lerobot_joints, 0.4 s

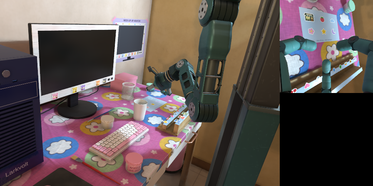R joints 70 -16 133 37 -85 61, 261 -309 160, 26 -73 -64, -81 -52 26, 42, tips 0 -29 137, 25 15 136, -25 15 136. Torso joints 688. Base. Camera 188 798 548, 14 -92 -36, -98 -19 11
{"j1.pos": 70.2, "j2.pos": -15.6, "j3.pos": 133.5, "j4.pos": 37.2, "j5.pos": -84.6, "j6.pos": 60.8, "grip.pos": 28, "thumb_x.pos": 0.0, "thumb_y.pos": -29.2, "thumb_z.pos": 136.6, "index_x.pos": 25.4, "index_y.pos": 14.7, "index_z.pos": 136.3, "middle_x.pos": -25.5, "middle_y.pos": 14.7, "middle_z.pos": 136.1, "t1.pos": 688.1, "forward.pos": 0.0, "left.pos": 0.0, "turn_left.pos": 0.0}

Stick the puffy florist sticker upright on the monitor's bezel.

{"j1.pos": 84.9, "j2.pos": -15.5, "j3.pos": 137.3, "j4.pos": 40.7, "j5.pos": -96.2, "j6.pos": 82.7, "grip.pos": 28, "thumb_x.pos": 0.0, "thumb_y.pos": -29.5, "thumb_z.pos": 136.5, "index_x.pos": 25.5, "index_y.pos": 14.3, "index_z.pos": 136.2, "middle_x.pos": -25.6, "middle_y.pos": 14.8, "middle_z.pos": 136.0, "t1.pos": 688.1, "forward.pos": -0.1, "left.pos": 0.0, "turn_left.pos": 0.0}
